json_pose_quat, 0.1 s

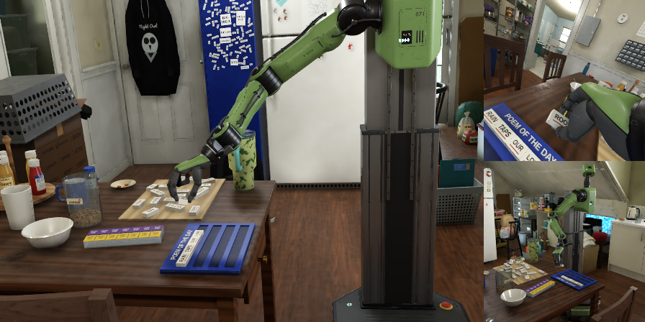R 372 -683 134, 29 -18 -94, 24 -94 26, 21, tips 15 29 124, 24 65 125, 6 65 126, -10 43 56. Base. Camera 1760 -276 653, -95 -15 -28, -14 99 -7
{"arm": {"position": [0.372, -0.683, 0.134], "rotation": [0.112, 0.975, 0.140, 0.133], "gripper": 0.021, "thumb": [0.015, 0.029, 0.124], "index": [0.024, 0.065, 0.125], "middle": [0.006, 0.065, 0.126], "ring": [-0.010, 0.043, 0.056]}, "base": [0.000, 0.000, 0.000]}

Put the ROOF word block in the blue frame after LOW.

{"arm": {"position": [0.356, -0.679, 0.115], "rotation": [0.110, 0.987, 0.080, 0.086], "gripper": 0.007, "thumb": [0.015, 0.042, 0.121], "index": [0.023, 0.059, 0.124], "middle": [0.005, 0.058, 0.123]}}
